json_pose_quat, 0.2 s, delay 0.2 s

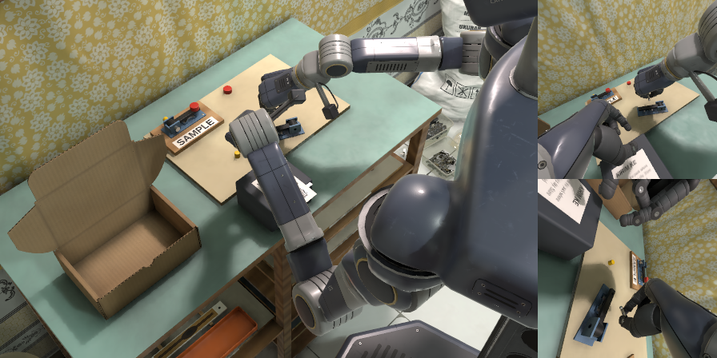R 553 -227 66, 29 -30 -91, 71 70 -1, 0, tips 15 38 125, 16 54 126, 7 45 67, -10 41 59, -21 41 54. L 477 -80 132, -16 -35 -92, -92 40 1, 10, tips 15 -29 124, 16 -65 126, 6 -43 74, -10 -40 66, -21 -39 60. Base. Camera -3 617 1056, 36 -52 -77, -84 -54 -3
{"right": {"position": [0.553, -0.227, 0.066], "rotation": [0.196, 0.377, 0.901, -0.085], "gripper": 0.000, "thumb": [0.015, 0.038, 0.125], "index": [0.016, 0.054, 0.126], "middle": [0.007, 0.045, 0.067], "ring": [-0.010, 0.041, 0.059], "little": [-0.021, 0.041, 0.054]}, "left": {"position": [0.477, -0.080, 0.132], "rotation": [0.168, 0.537, -0.820, 0.103], "gripper": 0.010, "thumb": [0.015, -0.029, 0.124], "index": [0.016, -0.065, 0.126], "middle": [0.006, -0.043, 0.074], "ring": [-0.010, -0.040, 0.066], "little": [-0.021, -0.039, 0.060]}, "base": [0.000, 0.000, 0.000]}

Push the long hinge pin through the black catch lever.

{"right": {"position": [0.549, -0.264, 0.054], "rotation": [0.335, 0.332, 0.872, -0.132], "thumb": [0.016, 0.045, 0.122], "index": [0.018, 0.046, 0.124], "ring": [-0.010, 0.041, 0.060], "little": [-0.021, 0.040, 0.054]}, "left": {"position": [0.513, -0.159, 0.094], "rotation": [0.255, 0.448, -0.846, 0.135], "index": [0.015, -0.065, 0.126], "middle": [0.006, -0.043, 0.075]}}
